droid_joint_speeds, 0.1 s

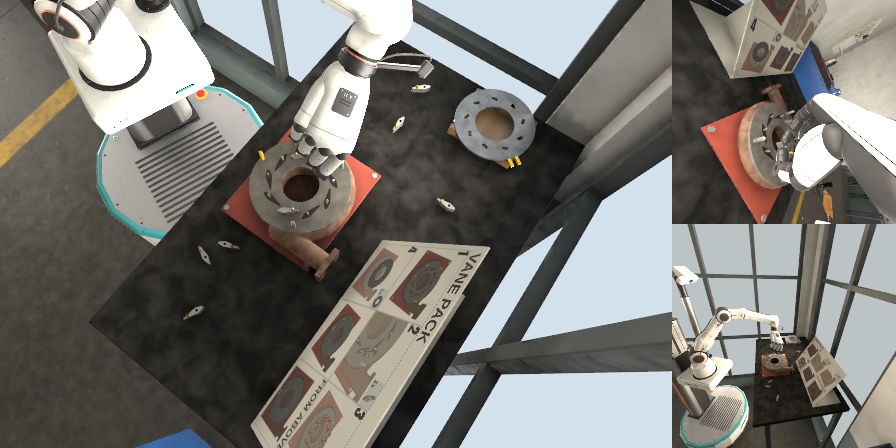R joints -41 33 79 -76 107 56, 579 253 85, -21 -29 -93, 69 -72 7, 0, tips 25 51 155, 26 79 157, 9 63 94, -14 59 83, -31 58 76. Torso joints 437. Base. Camera 940 62 881, -27 17 -95, 54 84 0

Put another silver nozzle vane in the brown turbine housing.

[-0.06, -0.01, 0.14, -0.01, -0.22, 0.01, 1.00, 0.000, 0.000, 0.000, 0.000, 0.000, 0.000, 0.000, 0.000, 0.000, 0.000, 0.000, 0.000, 0.000, 0.000, 0.000, 0.000, 0.000, 0.000, 0.00]
